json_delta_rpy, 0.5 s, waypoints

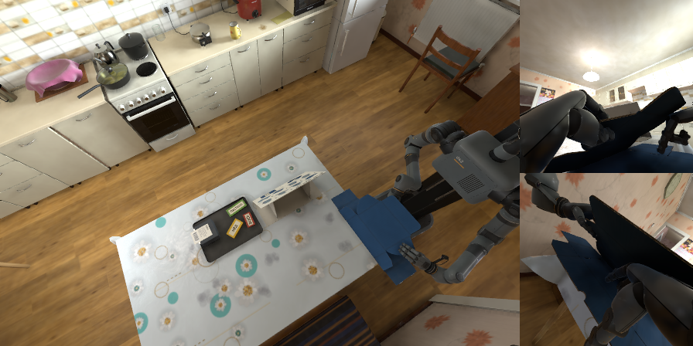R 406 -23 30, 25 17 -95, 80 52 30, 71, tips 17 -13 122, 29 105 123, 6 44 75, -13 40 67. L 477 169 96, 21 -92 -34, -57 17 -80, 0, tips 17 -40 124, 24 -55 125, 6 -56 125, -13 -56 120. Base. Camera 1182 35 1403, -13 -43 -89, -90 42 -7

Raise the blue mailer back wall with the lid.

{"right": {"position": {"x": 0.2, "y": 0.4, "z": -0.3}, "rotation": {"roll": 0.0, "pitch": 0.1, "yaw": 0.0}, "grip": 0.52, "thumb": {"thumb_x": -0.4, "thumb_y": 12.7, "thumb_z": 1.5}, "index": {"index_x": -1.5, "index_y": -18.2, "index_z": -2.4}, "middle": {"middle_x": 0.0, "middle_y": -0.4, "middle_z": 0.5}, "ring": {"ring_x": 0.3, "ring_y": 0.0, "ring_z": 0.3}}, "left": {"position": {"x": 0.7, "y": 0.5, "z": -2.3}, "rotation": {"roll": 0.2, "pitch": 1.3, "yaw": 0.1}, "grip": 0.01, "thumb": {"thumb_x": 2.8, "thumb_y": -17.0, "thumb_z": -5.6}, "index": {"index_x": -0.5, "index_y": 7.6, "index_z": -3.1}, "middle": {"middle_x": 0.0, "middle_y": 7.5, "middle_z": -3.4}, "ring": {"ring_x": 0.1, "ring_y": 3.3, "ring_z": -0.6}}}
